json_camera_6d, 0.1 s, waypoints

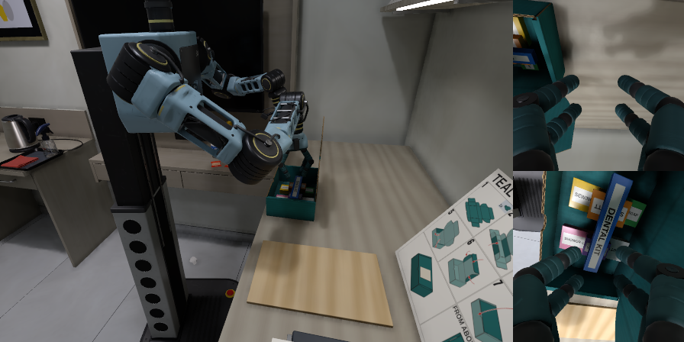R 125 2 903, 9 91 40, 99 -11 2, 35, tips 18 -26 131, 19 26 131, -19 26 131, -19 -26 131. L 145 -138 1076, 39 84 37, 16 -46 88, 40, tips 19 28 131, 19 -28 131, -19 -28 131, -19 28 131. Base. Camera 1389, -2 -89 -46
{"right": {"position": [0.125, 0.002, 0.903], "rotation": [-0.065, -0.393, 0.917, 0.994, -0.108, 0.024], "gripper": 0.035, "thumb": [0.018, -0.026, 0.131], "index": [0.019, 0.026, 0.131], "middle": [-0.019, 0.026, 0.131], "ring": [-0.019, -0.026, 0.131]}, "left": {"position": [0.145, -0.138, 1.076], "rotation": [-0.907, 0.283, 0.313, 0.160, -0.456, 0.876], "gripper": 0.040, "thumb": [0.019, 0.028, 0.131], "index": [0.019, -0.028, 0.131], "middle": [-0.019, -0.028, 0.131], "ring": [-0.019, 0.028, 0.131]}, "base": [0.000, 0.000, 0.000]}

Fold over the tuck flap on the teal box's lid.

{"right": {"position": [0.125, -0.010, 0.896], "rotation": [-0.060, -0.394, 0.917, 0.994, -0.103, 0.021], "gripper": 0.035, "thumb": [0.018, -0.026, 0.131], "index": [0.019, 0.026, 0.131], "middle": [-0.019, 0.025, 0.131], "ring": [-0.019, -0.026, 0.131]}, "left": {"position": [0.145, -0.150, 1.071], "rotation": [-0.907, 0.283, 0.313, 0.160, -0.455, 0.876], "gripper": 0.040, "thumb": [0.019, 0.028, 0.130], "index": [0.019, -0.028, 0.131], "middle": [-0.019, -0.028, 0.131], "ring": [-0.019, 0.028, 0.131]}, "base": [0.000, 0.000, 0.000]}
